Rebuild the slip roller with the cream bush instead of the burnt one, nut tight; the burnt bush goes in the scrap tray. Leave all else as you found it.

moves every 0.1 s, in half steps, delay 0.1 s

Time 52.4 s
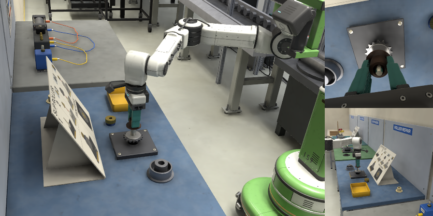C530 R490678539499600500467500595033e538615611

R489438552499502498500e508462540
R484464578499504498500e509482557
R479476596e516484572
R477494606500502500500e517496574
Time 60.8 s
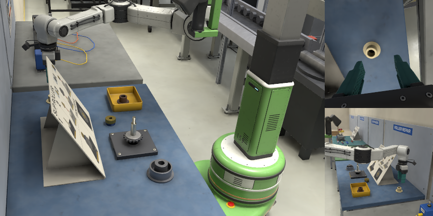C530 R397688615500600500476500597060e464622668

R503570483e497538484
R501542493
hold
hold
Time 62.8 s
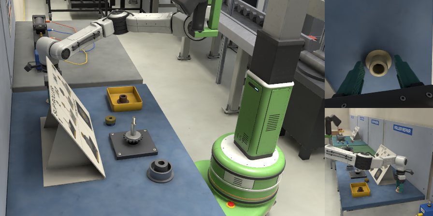C530 R399705612500600500476500597052e464632666

R500498500500500500460
R498498501500500500460
R500498500500500500466
hold
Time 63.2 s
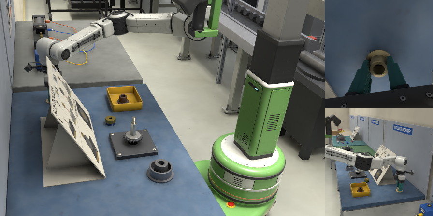C530 R399705612500600500476500597032e464632666

hold
hold
R506468499
R516434497e503462521
R533414491e504448527
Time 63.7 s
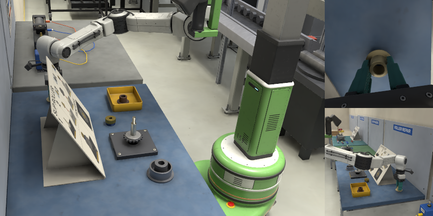C530 R400698612500600500476500597032e465628668

R554412483e508448531
R573418477e512450534
R586428472
R595440466
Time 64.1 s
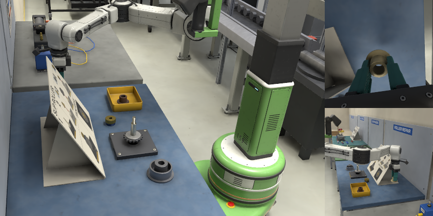C530 R414682607499600500476500597032e467618675

R597448463
R599456457
R600462455e501470497
R600468450
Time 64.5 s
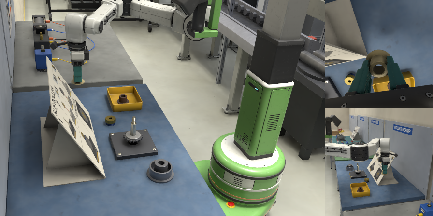C530 R435672598500600500476500597032e468612677

R600472446
R598476440
R598480436e482482458
R594486433e480478443
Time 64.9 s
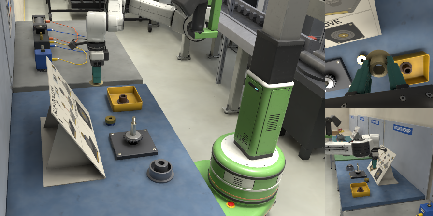C530 R455667585500600500476500597032e466608671

R591488430
R588492425
R584494420
R580500416e483492398
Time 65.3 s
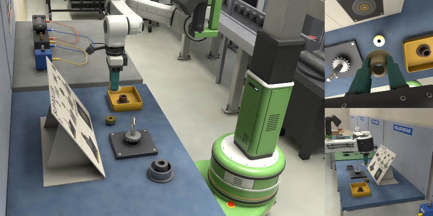C530 R473665569500600500476500597032e461605654

R573504412e487494393
R564510406e493498388
R552516405
R537522414
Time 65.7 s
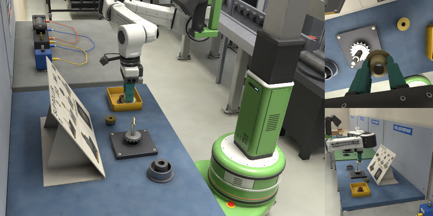C530 R487667549500600501476499597032e459605631

R525524431
R512516461
hold
R499500498
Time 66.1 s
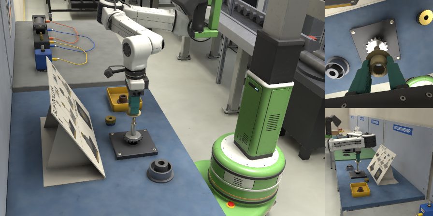C530 R490671540500600500476500597032e459608620

hold
hold
R505504497
R508512494
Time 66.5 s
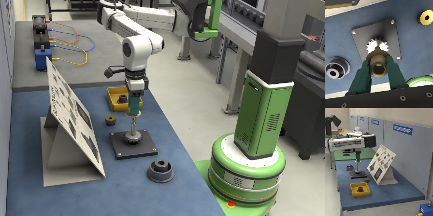C530 R490671540500600500476500597032e459608620

R506528495
R502540499e498520496
R503540501e499516498
R501534502
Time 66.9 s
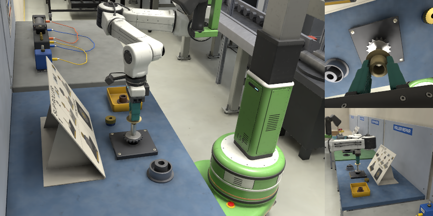C530 R491678539500600500476500597032e459612619

R500542500
R500552500
R502560499
R500552500
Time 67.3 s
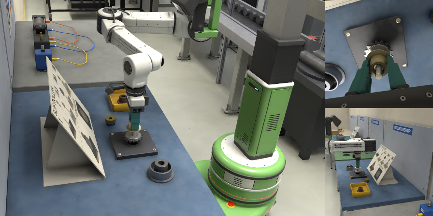C530 R491689539500600500476500597032e459619618

R501530502
R501510502
hold
hold
R500502500500500500516
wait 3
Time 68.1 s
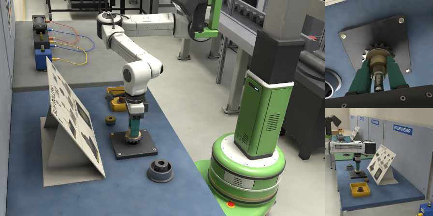C530 R491693539501600500476500597032e459621618

hold
hold
hold
hold
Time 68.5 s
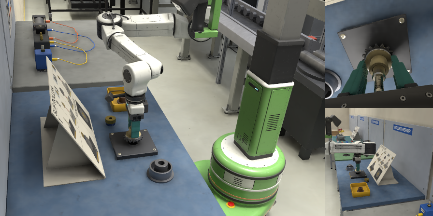C530 R491693539501600500476500597048e459621618

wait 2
R500478500
R500454500
R501432502
R504426498500500500540e502446499
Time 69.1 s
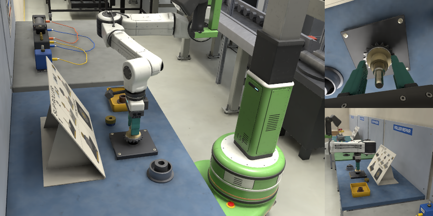C530 R491687539500600500476500597048e459617619

R512430483500500500540
R525442464500500500540
R539464442500500500540
R552488427500500500538
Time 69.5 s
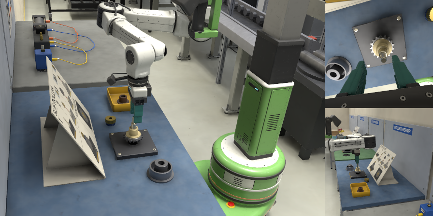C530 R494673534500600500476500597061e461609611

R556508418e532506408
R555520419e538510407
R554532422e539520415
R552542427e541528423
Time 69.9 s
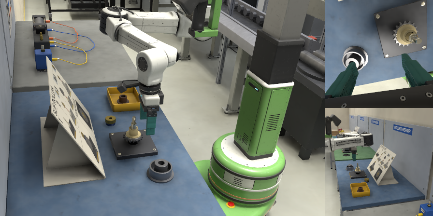C530 R505675517500600500476500597094e468612591

R547550431e545532426
R542560440e541536436
R530562457
R518558474
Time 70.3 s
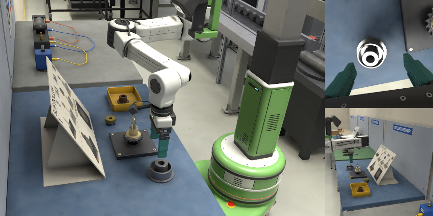C530 R515687503500600501476499597094e476619578

R507536488
hold
hold
R501518502
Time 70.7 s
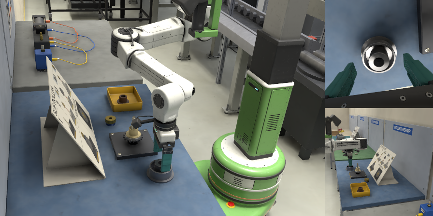C530 R516693500500600500476500597094e478622576

R501536502
R501544502
R500538500500500500460
R500532500500500500460
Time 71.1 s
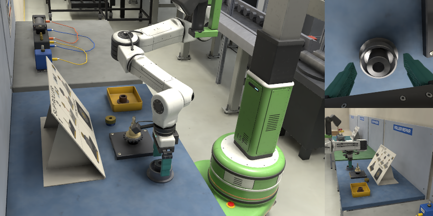C530 R516700500500600500476500597094e478627576

R500524500500500500460e505510496
R501514502e503504496
Re501498497
R500500500500500500460
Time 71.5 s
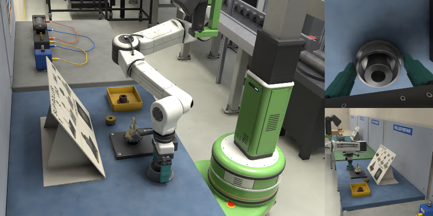C530 R516705500500600500476500597084e479628576

R500498500500500500460
R501500502500500500490
R501500502500500500490
R501500502500500500490
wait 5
R498470501
